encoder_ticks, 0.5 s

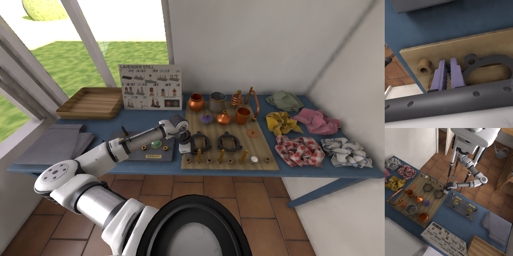R joints -75 85 97 128 -87 -79 34, 610 25 24, 1 -18 -98, 100 5 0, 9. Torso joints 579. Base. Camera 249 2 610, 68 2 -74, 3 -100 0
1198,3011,3150,3505,1053,1146,2437,9,579,0,0,2048

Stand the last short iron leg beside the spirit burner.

1199,3036,3087,3514,994,1113,2430,0,579,0,0,2048
